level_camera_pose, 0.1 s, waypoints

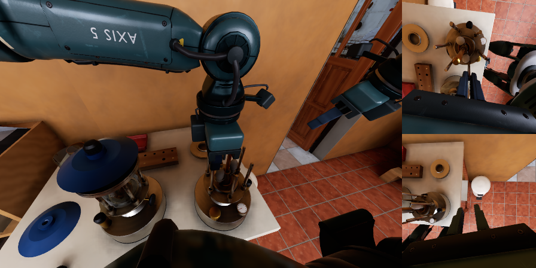R 302 198 284, -20 90 38, 88 0 48, 25. L 29 232 183, 0 100 0, 11 0 -99, 7. Base. Camera 488, 0 64 77, 100 0 0
R575549321480590538588500548025 L507558296500600500511500401007 B500500500

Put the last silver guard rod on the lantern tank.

R575549321479590537587500548025 L507560296501600500511500401000 B499500500
